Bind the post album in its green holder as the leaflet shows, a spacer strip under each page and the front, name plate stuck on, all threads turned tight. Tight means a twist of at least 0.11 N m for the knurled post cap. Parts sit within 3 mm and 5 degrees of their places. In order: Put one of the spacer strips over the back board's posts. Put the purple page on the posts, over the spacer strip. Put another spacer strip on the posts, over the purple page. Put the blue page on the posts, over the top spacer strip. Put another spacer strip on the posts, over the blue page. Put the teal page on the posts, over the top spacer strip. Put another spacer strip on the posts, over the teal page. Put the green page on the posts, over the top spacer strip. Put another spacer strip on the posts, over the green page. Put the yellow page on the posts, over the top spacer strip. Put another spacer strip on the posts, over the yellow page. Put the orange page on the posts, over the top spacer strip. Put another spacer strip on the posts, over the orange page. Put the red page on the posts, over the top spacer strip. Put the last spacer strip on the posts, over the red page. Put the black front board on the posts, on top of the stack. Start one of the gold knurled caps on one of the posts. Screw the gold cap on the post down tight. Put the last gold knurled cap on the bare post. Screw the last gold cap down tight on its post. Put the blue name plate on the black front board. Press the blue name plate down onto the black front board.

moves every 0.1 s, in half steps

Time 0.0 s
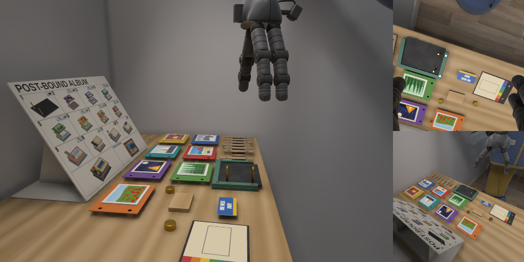C514 R533508385500600500514500401152t500408677i515590678m485590678e589396478

R503498499
B501502498
B505507493
B511514486
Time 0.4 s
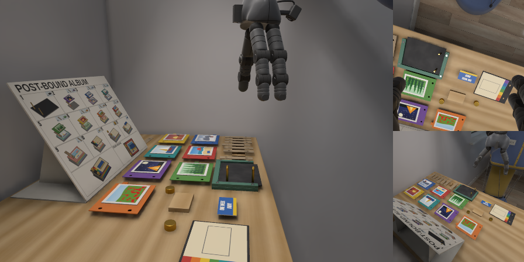C514 R532508386499600500512500401152t500408677i515590678m485590678e589396477

R501498494 B517521479
B522528472
B527535466
B532540461
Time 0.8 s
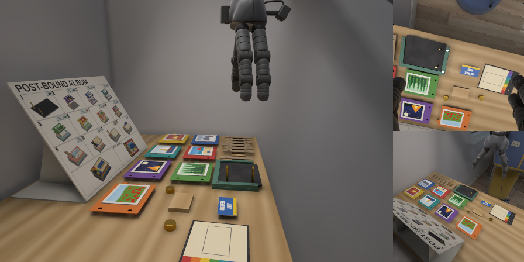C514 R526508386500600500503500400152t500408677i515590678m485590678e590396473

B536544456
B539548452
B542551449
B544553447
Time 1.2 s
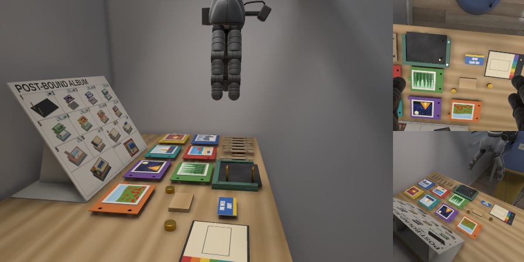C514 R516508390500600500489500401152t500408677i515590678m485590678e593396467

B545555446
B545555445
B544554446
B543553448
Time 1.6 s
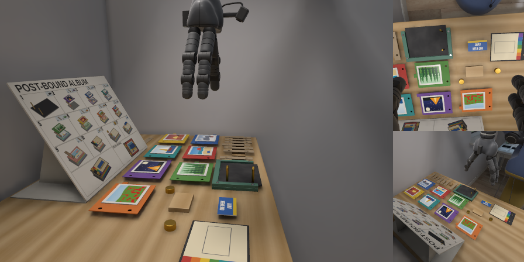C514 R507508394500600500475500403152t500408677i515590678m485590678e594396459

B541550450
B538546454
B534542458
B530537463
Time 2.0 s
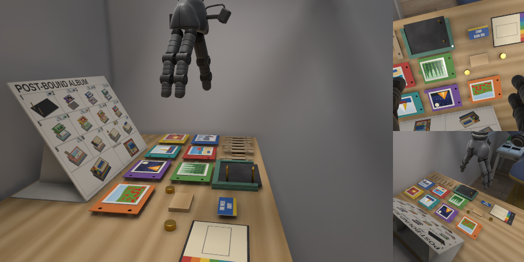C514 R499508400500600500460500408152t500408677i515590678m485590678e595396452

B525532469
B520525476
B514518482
B508511489
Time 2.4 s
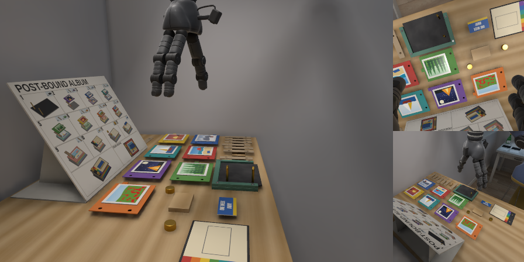C514 R495508403500600500454500411152t500408677i515590678m485590678e595396448

hold
hold
hold
hold
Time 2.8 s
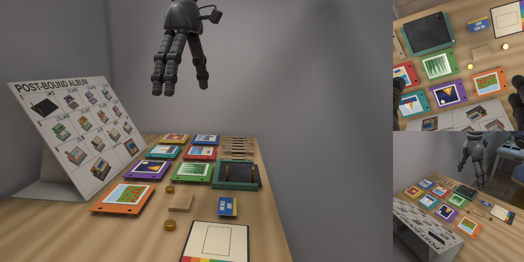C514 R496508404499600500454500411152t500408677i515590678m485590678e594396448

hold
hold
hold
hold
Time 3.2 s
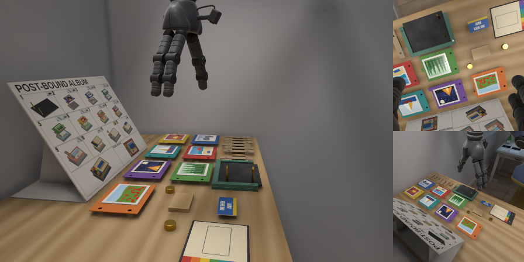C514 R495508404500600500454500411152t500408677i515590678m485590678e594396448

hold
hold
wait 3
R513512510t500501500i500499500m500499500
R524528524500498500500t500510500i500490500m500490500
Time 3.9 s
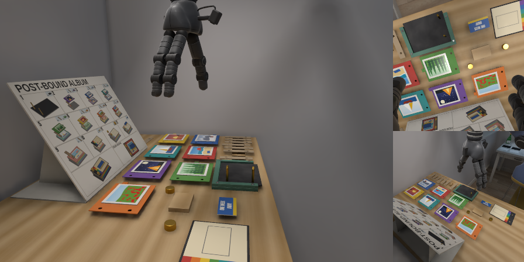C514 R496509404500600500454500411152t500408677i515590678m485590678e595397449

R533540534500488500500t500512500i500488500m500488500
R536542538500476500500t500511499i500489499m500489499
R533540534500466500500t500508499i500490499m500490499e528520526
R528536530500458500500t500507500i500489500m500489500
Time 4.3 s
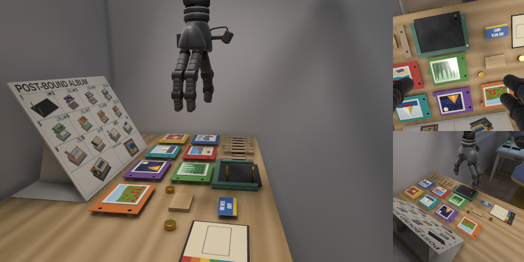C514 R503518413500600499469499405131t500422676i515576678m485576678e601402455

R525530527502456501500t500506500i500488500m500488500
R524528524502456501500t500506500i500488500m500488500e520534529
R524526524500456500500t500507500i500488500m500488500e519546537
R522526523500456500500t500508500i500488500m500488500e517540532
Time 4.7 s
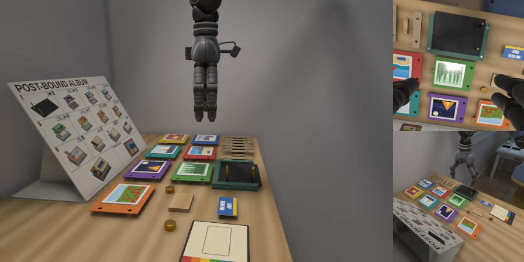C514 R508525419500600500502500400109t500430677i515561678m485561678e606408460

R521526522500456500500t500508500i500495500m500495500e517524521
R521524521502456501500t500509500i500495500m500495500
R521522521502456501500t500509500i500497500m500497500
R520522518500456500500t500501500i500499500m500499500
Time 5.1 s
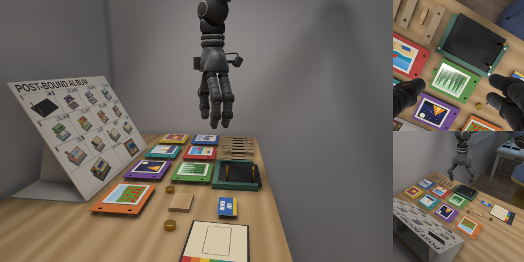C514 R512531424499600500534500406091t500440677i515554678m485554678e610412464

R520524520500456500500t500505500i500492500m500492500
R521524522500456500500t500501500i500499500m500499500e518544528
R521524521500456500500t500505500e518546528
R521526522502456501500t500505500i500498500m500498500
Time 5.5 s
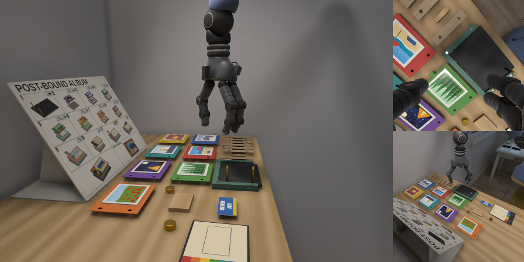C514 R516536429500600499560499420085t500443677i515550678m485550678e614419469

R520524520502456501500t500503500i500502500m500502500
R521524521500456500500i500501500m500501500
R522526523500456500500
R524526524502456501500
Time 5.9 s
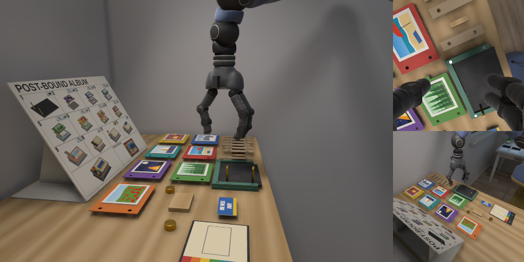C514 R520542434500600499583500444083t500446677i515552678m485552678e618423472

R525528527502456501500e526538520
R526530529500456500500e528550526
R530534531500458500500
R533536534502464501500
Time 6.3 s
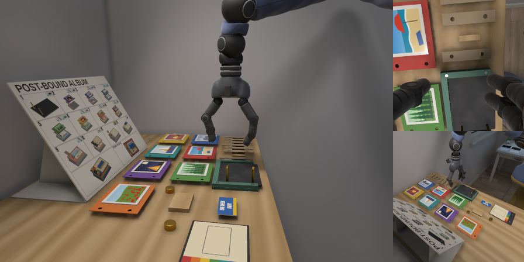C514 R526550442500600499598500478083t500446677i515552678m485552678e625431476

R532530532502478501500
R527520527
R517508516
hold
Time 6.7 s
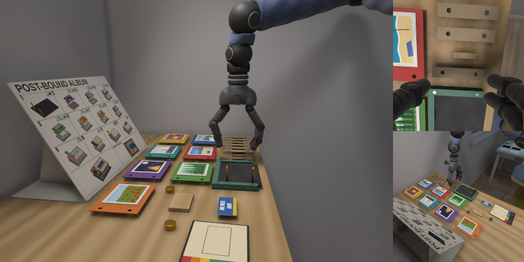C514 R532555448499600500599501488083t500446677i515552678m485552678e631436478

hold
hold
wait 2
R502496496
hold
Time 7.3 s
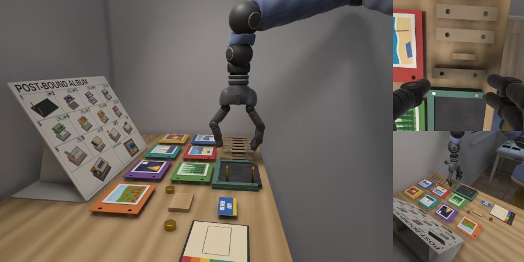C514 R532555448499600500599501487083t500446677i515552678m485552678e631436478

R500494496
hold
hold
hold
R503512497
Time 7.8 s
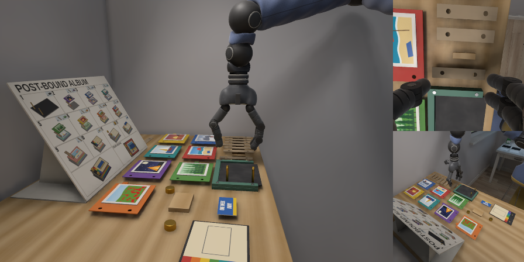C514 R532555448499600500599501487083t500446677i515552678m485552678e631435478

R503526497499498497500
R503532499e491530509
R501530498e498542514
R502526496e502540514
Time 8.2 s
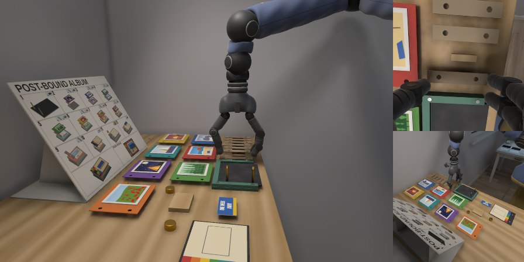C514 R532561448501600499599499488083t500446677i515552678m485552678e629441480

R501518498e503520508
hold
R502500496
hold
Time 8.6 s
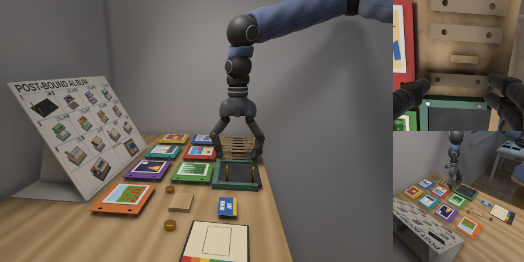C514 R532564448500600500599499488083t500446677i515552678m485552678e629443481

hold
Rt500504500i500496500m500496500
Rt500505500i500495500m500495500
hold
R502500496500500500500t500505500i500495499m500495497
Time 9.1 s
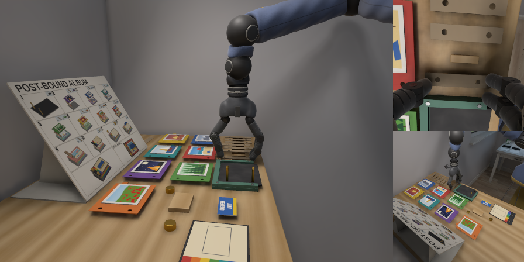C514 R532564448500600500599500488077t500449677i515550678m485548678e629443481

Rt500505497i500498499
Rt500502500i500498500m500499500
Rt500504500i500496501m500499502
Rt500507501i500493501m500497502
hold
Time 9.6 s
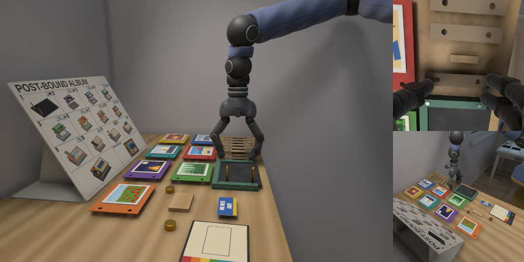C514 R532564448500600500599500488073t500452676i515549678m485544678e629443481

R501490498t500508499i500491499m500495498
R502480496t500508499
R500464489i500490499
R498456479
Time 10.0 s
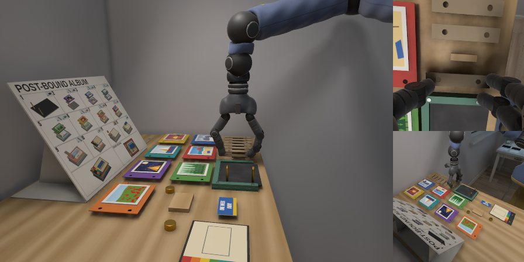C514 R532560447500600500599500488069t500453676i515550678m485539676e630441480

R496460459
R496472435
R496480417e464476488
R496484406e456474487
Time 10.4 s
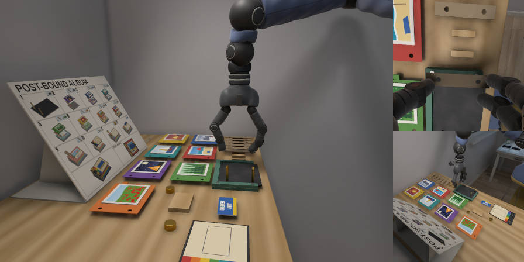C514 R531554435500600500599500488069t500453676i515550678m485539676e625436478

R494486405e453478488
R494488410e453482488
R496492421e457486488
R497492433e464488488
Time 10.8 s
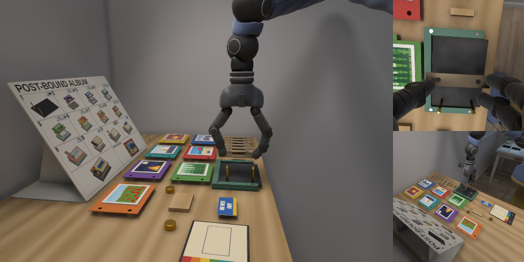C514 R530552417500600500599500488069t500453676i515550678m485539676e614431475

R498492446
R497492457
R501496474
hold
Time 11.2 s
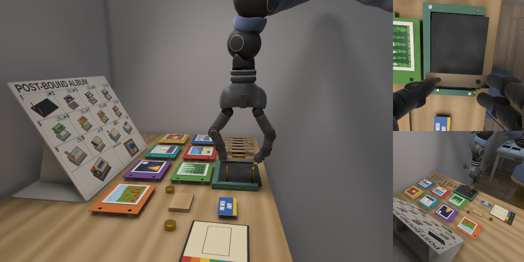C514 R530551408500600500599500488069t500453676i515550678m485539676e608428473

R501498498
hold
hold
hold
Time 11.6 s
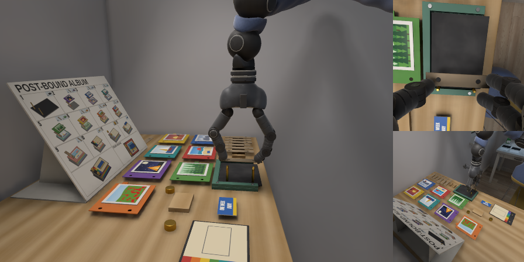C514 R530551408500600500599500488069t500453676i515550678m485539676e608429473

R497496483
R494496473
R493498471501500498500
R495498476
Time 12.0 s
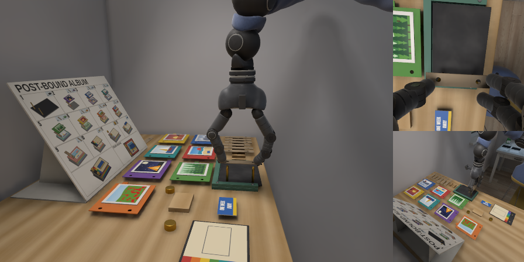C514 R529551403501600500599499488069t500453676i515550678m485539676e604428471

R498500486
R501504494
R501506498
R501506498
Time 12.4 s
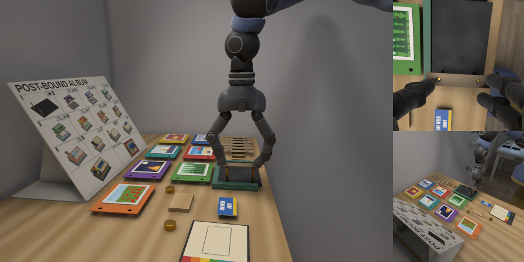C514 R528553402501600500599499488069t500453676i515550678m485539676e602428471

R501506498
R502506496
R502506496
R501506498
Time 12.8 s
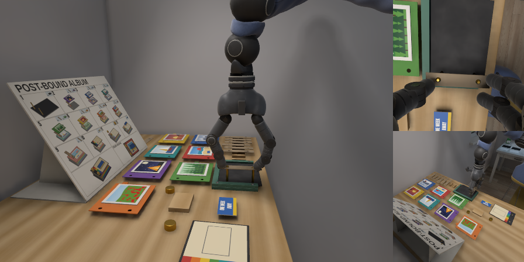C514 R528554402501600500599499488069t500453676i515550678m485539676e601429471

R501504498
hold
hold
hold
R501512498e497506501
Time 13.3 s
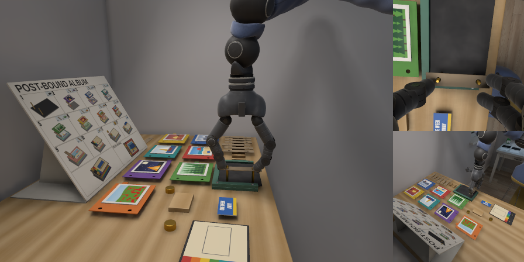C514 R528555402501600500599499488069t500453676i515550678m485539676e601430471

R501526498
R500528496
R502524496
R501512498
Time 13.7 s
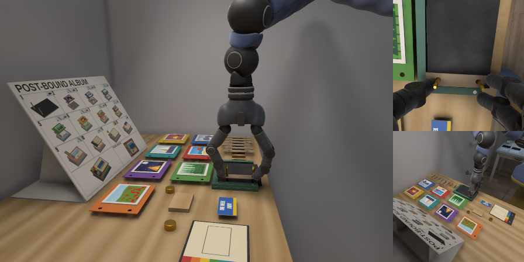C514 R528561402501600500599499488069t500453676i515550678m485539676e598432472

hold
hold
hold
Rt500503500i500495500
Rt500499500i500500499
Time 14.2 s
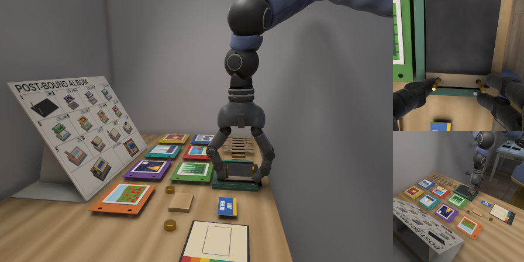C514 R528562403501600500599499488069t500453676i515550678m485539676e598433472

Rt500498500i500502500m500502502
Rt500497500i500503500m500503502
Rt500494500i500505500m500508502
Ri500502500m500509501
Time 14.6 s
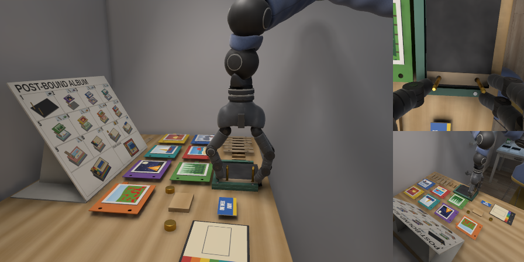C514 R528562403501600500599499488075t500450676i515553678m485543678e598433472

Ri500499500m500508500
Ri500499500m500506500
Ri500499500
hold
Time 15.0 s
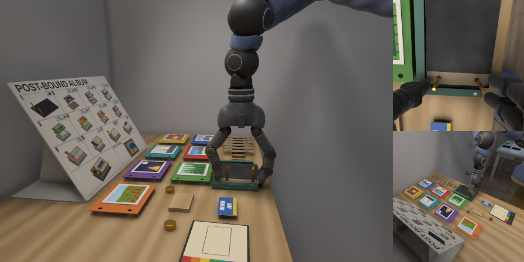C514 R528562403501600500599499488083t500446676i515553678m485551678e598433472

R502486496
R502464496m500501500
R494442499e521472492
R483428503e521462487
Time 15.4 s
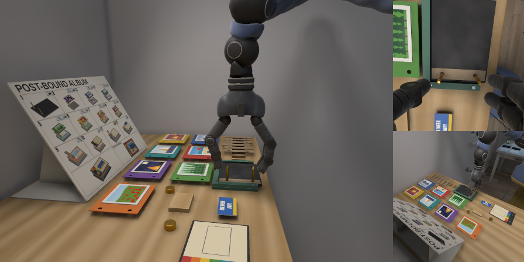C514 R528555403501600500599499488083t500446676i515553678m485552678e601429471

R462434511
R433452523
R413474533500502500500e462492483
R405490536e453496483
